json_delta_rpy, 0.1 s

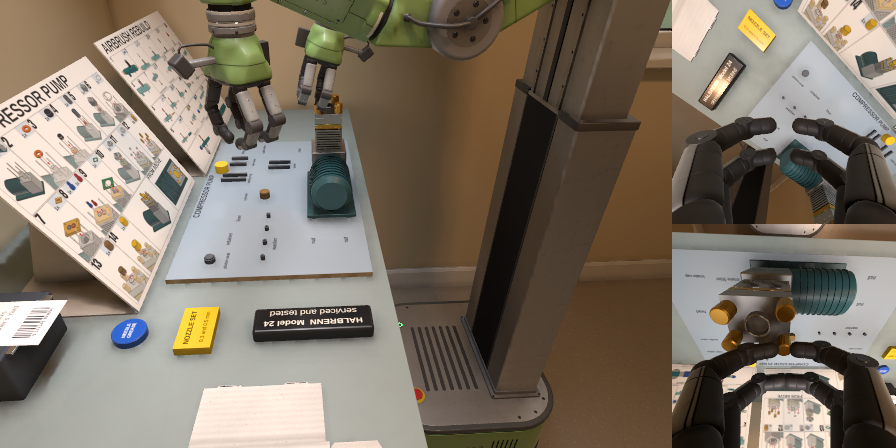R 401 -4 997, 28 2 -96, -6 100 0, 10, tips 19 -12 131, 18 14 130, -18 6 129, -18 -4 129. L 490 239 1024, 0 0 -100, 65 -76 0, 15, tips 19 15 131, 18 -16 131, -18 -15 130, -18 15 130. Base. Camera 390 846 1278, -4 -83 -55, -100 5 0

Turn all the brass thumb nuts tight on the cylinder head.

{"right": {"position": {"x": -0.2, "y": -1.8, "z": 0.3}, "rotation": {"roll": 0.0, "pitch": -0.3, "yaw": -5.2}, "grip": 0.00}}
